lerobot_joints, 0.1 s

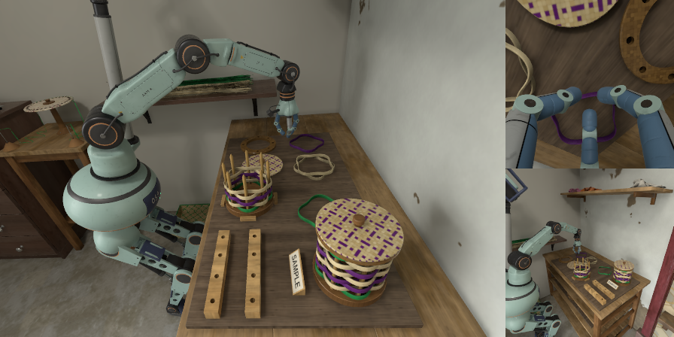R joints -20 45 59 -4 66 -74, 584 222 106, 0 0 -100, -11 99 0, 22, tips 0 -19 147, 16 9 146, -17 9 146. Torso joints 177. Base. Camera 509 -745 591, -8 82 -56, 100 3 -9
{"j1.pos": -20.4, "j2.pos": 45.1, "j3.pos": 58.8, "j4.pos": -4.1, "j5.pos": 65.9, "j6.pos": -74.4, "grip.pos": 15, "thumb_x.pos": 0.0, "thumb_y.pos": -19.1, "thumb_z.pos": 146.7, "index_x.pos": 16.1, "index_y.pos": 9.2, "index_z.pos": 146.4, "middle_x.pos": -16.5, "middle_y.pos": 9.3, "middle_z.pos": 146.5, "t1.pos": 177.0, "forward.pos": 0.0, "left.pos": 0.0, "turn_left.pos": 0.0}

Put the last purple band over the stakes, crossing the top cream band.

{"j1.pos": -21.6, "j2.pos": 51.4, "j3.pos": 49.6, "j4.pos": -3.8, "j5.pos": 68.7, "j6.pos": -75.5, "grip.pos": 15, "thumb_x.pos": 0.0, "thumb_y.pos": -18.6, "thumb_z.pos": 146.7, "index_x.pos": 16.2, "index_y.pos": 9.3, "index_z.pos": 146.4, "middle_x.pos": -16.5, "middle_y.pos": 9.4, "middle_z.pos": 146.4, "t1.pos": 177.0, "forward.pos": 0.0, "left.pos": 0.0, "turn_left.pos": 0.0}
